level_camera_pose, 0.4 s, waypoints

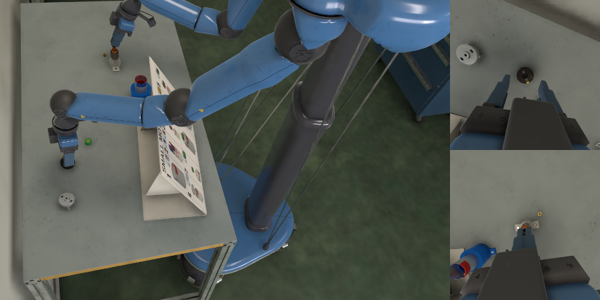R -219 1087 1192, -34 94 -9, -26 0 97, 4. L -301 1135 732, -11 99 -4, -40 0 92, 62. Base. Camera 1198, 13 81 57, 99 -16 0
R445772548466594491474500597004 L425784433489599496460500592062 B500500500

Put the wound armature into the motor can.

R447755545467594489468500595000
